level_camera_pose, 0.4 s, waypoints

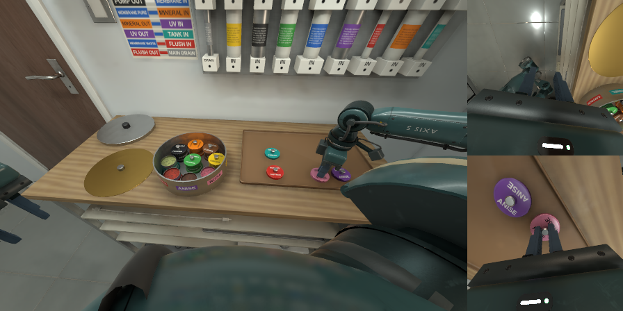R 295 403 336, 0 100 0, -48 0 -88, 14. L -393 300 119, 1 100 0, 32 0 95, 36. Base. Head -26 44. Camera 1249, 0 70 72, 100 0 0
R574601334500600500452500412014 L402575280501600500532500595036 B500500500 E500500

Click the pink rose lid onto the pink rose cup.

R572588334500600500450500414008
